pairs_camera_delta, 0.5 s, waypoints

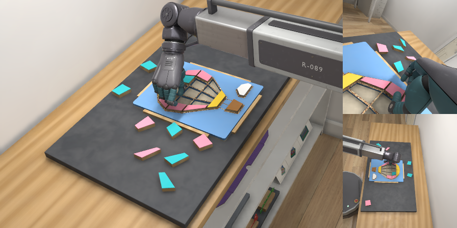R 17 -34 1176, 12 75 65, -33 65 -69, 11, tips 18 26 104, 17 69 105, 6 36 87, -8 32 78, -18 32 71. Base. Camera 830, -8 -73 -68

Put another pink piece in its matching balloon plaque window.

position x=-1 y=-6 z=-4 rotation rx=-0.1 ry=+0.1 rz=+0.0 grip=-1 thumb thumb_x=+0 thumb_y=+1 thumb_z=+0 index index_x=+0 index_y=+0 index_z=+0 middle middle_x=+0 middle_y=+0 middle_z=+0 ring ring_x=+0 ring_y=+0 ring_z=-1 little little_x=+1 little_y=+0 little_z=+0 | base forward=-2 left=+2 turn_left=+0.0
